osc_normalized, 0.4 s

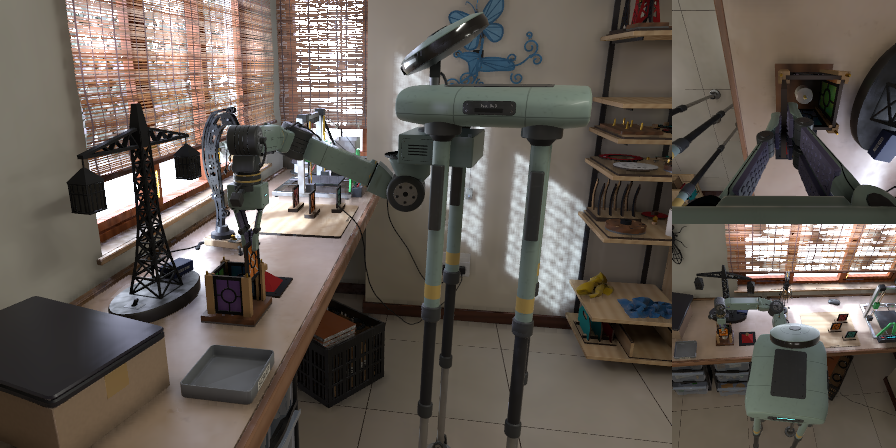R 475 461 967, 0 0 -100, 98 20 0, 5. Base. Camera -182 1475 1370, 38 -88 -29, -92 -39 -1

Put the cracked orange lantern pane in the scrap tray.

[-0.069, 0.168, 0.282, 0.081, -0.052, 0.208, 1.00, 0.000, 0.000, 0.000]
